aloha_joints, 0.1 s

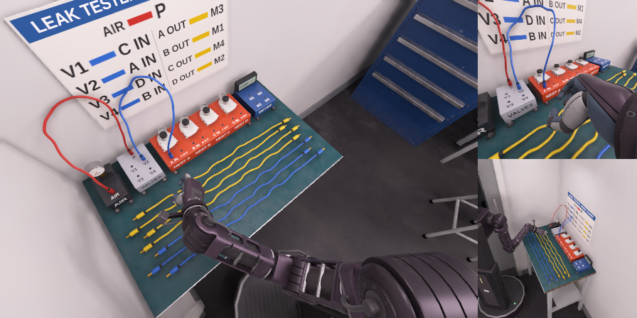R joints 1 0 25 112 -40 -71 98, 409 -431 912, 61 -31 -73, -37 -93 8, 10, tips 14 23 90, 15 55 91, 5 37 62, -8 34 55, -17 33 50. Torso joints 747. Base. Camera 270 -212 1525, -7 -44 -89, -100 8 4
[0.018, 0.006, 0.444, 1.960, -0.703, -1.237, 1.709, 0.12, 0.014, 0.023, 0.090, 0.015, 0.055, 0.091, 0.005, 0.037, 0.062, -0.008, 0.034, 0.055, -0.017, 0.033, 0.050, 0.747, 0.000, 0.000, 0.000]

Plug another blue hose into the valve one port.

[-0.028, 0.028, 0.400, 2.011, -0.592, -1.237, 1.587, 0.13, 0.014, 0.023, 0.090, 0.015, 0.056, 0.091, 0.005, 0.037, 0.062, -0.008, 0.034, 0.055, -0.017, 0.033, 0.050, 0.747, 0.000, 0.000, 0.000]
